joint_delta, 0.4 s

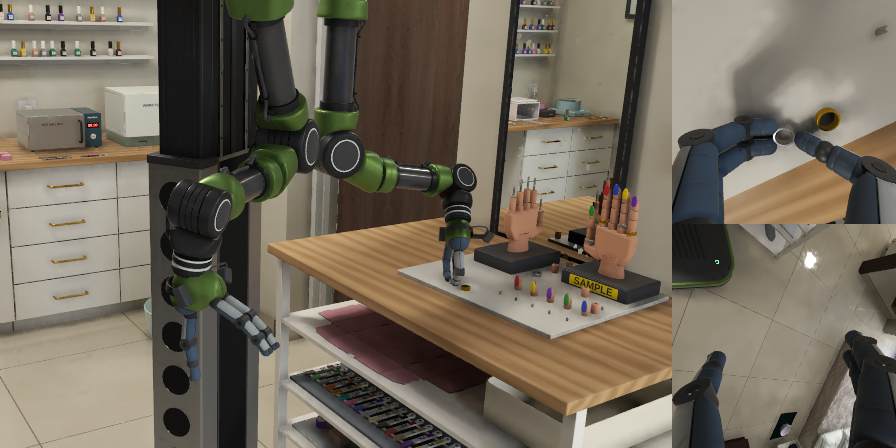R joints 86 -36 125 -10 -90 -86, 141 -372 102, 50 0 -87, 87 0 50, 126, tips 0 -75 146, 12 74 147, -12 74 147. L joints 52 -9 90 37 -101 62, 301 389 10, 1 -4 -100, 40 -92 4, 16, tips 0 19 129, 12 -14 130, -12 -14 130. Torso joints 776. Base. Camera 708 -1375 637, -36 89 -27, 92 38 4

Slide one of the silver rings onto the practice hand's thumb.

L487489549492490533498t500499500i500500499m500500499
